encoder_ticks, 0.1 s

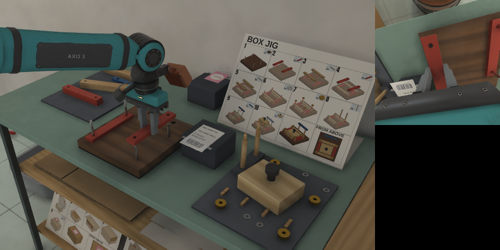R joints 24 -6 112 0 74 -15, 542 -211 108, 0 0 -100, 15 99 0, 29. Base. Camera -252 -759 730, 74 40 -54, 47 -88 -1
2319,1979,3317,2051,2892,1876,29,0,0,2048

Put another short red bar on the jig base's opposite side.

2318,1980,3324,2051,2884,1876,19,0,0,2048
